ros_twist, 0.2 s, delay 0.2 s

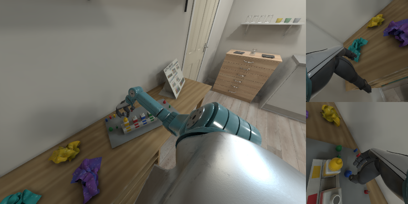R 546 -418 849, 0 -1 -100, 94 34 0, 33, tips 15 23 124, 24 71 125, 6 71 125. L 374 179 914, -6 0 -100, -100 0 6, 96, tips 15 12 123, 21 -106 124, 4 -106 125. Base. Head -60 38. Camera 113 -75 1370, 39 -68 -61, -87 -50 0

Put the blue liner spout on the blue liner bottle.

right_twist: {linear: {x: -0.003, y: -0.001, z: -0.078}, angular: {x: 0.00, y: 0.00, z: 0.00}}
right_gripper: {position: 0.033}
right_thumb: {thumb_x: 0.000, thumb_y: 0.000, thumb_z: 0.000}
right_index: {index_x: 0.000, index_y: 0.000, index_z: 0.000}
right_middle: {middle_x: 0.000, middle_y: 0.000, middle_z: 0.000}
left_twist: {linear: {x: 0.000, y: 0.000, z: 0.000}, angular: {x: 0.00, y: 0.00, z: 0.00}}
left_gripper: {position: 0.096}
left_thumb: {thumb_x: 0.000, thumb_y: 0.000, thumb_z: 0.000}
left_index: {index_x: 0.000, index_y: 0.000, index_z: 0.000}
left_middle: {middle_x: 0.000, middle_y: 0.000, middle_z: 0.000}
cmd_vel: {linear: {x: 0.000, y: 0.000}, angular: {z: 0.00}}
head: {pan: 0.00, tilt: 0.00}
